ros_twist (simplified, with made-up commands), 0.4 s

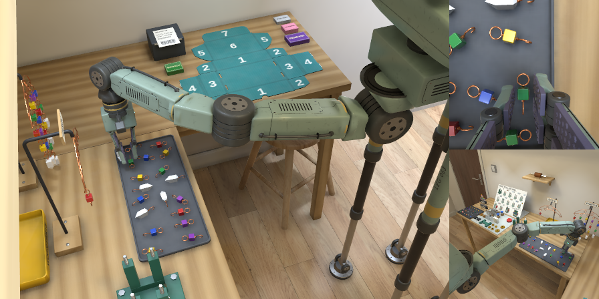R 827 -267 49, 0 21 -98, 100 -3 0, 19. Base. Camera 813 715 983, -19 -68 -71, -95 30 -4

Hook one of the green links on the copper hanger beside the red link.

twist: {linear: {x: -0.002, y: 0.004, z: -0.043}, angular: {x: -0.02, y: -0.01, z: 0.00}}
gripper: {position: 0.019}
cmd_vel: {linear: {x: 0.000, y: 0.000}, angular: {z: 0.000}}
